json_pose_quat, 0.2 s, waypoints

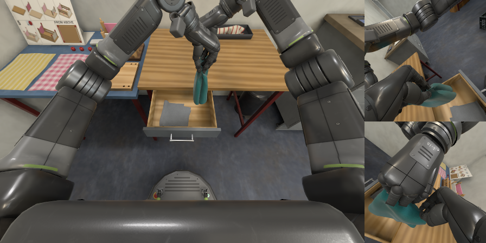R 589 -76 1005, 3 2 -100, 5 100 2, 0, tips 15 37 124, 23 50 126, 4 49 125, -13 47 122, -28 49 110. L 489 -75 1004, 3 -1 -100, -3 100 -1, 0, tips 14 -34 125, 22 -48 125, 4 -50 126, -13 -47 121, -28 -48 109. Base. Head 0 54. Camera 114 1 1289, 49 0 -87, 0 -100 0
{"right": {"position": [0.589, -0.076, 1.005], "rotation": [0.016, 0.025, 1.000, 0.009], "gripper": 0.000, "thumb": [0.015, 0.037, 0.124], "index": [0.023, 0.050, 0.126], "middle": [0.004, 0.049, 0.125], "ring": [-0.013, 0.047, 0.122], "little": [-0.028, 0.049, 0.110]}, "left": {"position": [0.489, -0.075, 1.004], "rotation": [0.015, -0.017, 1.000, -0.007], "gripper": 0.000, "thumb": [0.014, -0.034, 0.125], "index": [0.022, -0.048, 0.125], "middle": [0.004, -0.050, 0.126], "ring": [-0.013, -0.047, 0.121], "little": [-0.028, -0.048, 0.109]}, "base": [0.000, 0.000, 0.000], "head": [0.000, 0.949]}

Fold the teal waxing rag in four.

{"right": {"position": [0.593, -0.077, 1.002], "rotation": [0.014, 0.025, 1.000, 0.010], "thumb": [0.017, 0.052, 0.119], "index": [0.021, 0.040, 0.122], "middle": [0.005, 0.045, 0.124], "ring": [-0.013, 0.048, 0.122]}, "left": {"position": [0.493, -0.076, 1.002], "rotation": [0.012, -0.017, 1.000, -0.006], "thumb": [0.016, -0.053, 0.119], "index": [0.020, -0.040, 0.122], "middle": [0.004, -0.045, 0.124], "ring": [-0.012, -0.047, 0.121], "little": [-0.028, -0.049, 0.109]}, "base": [0.042, -0.006, -0.001]}
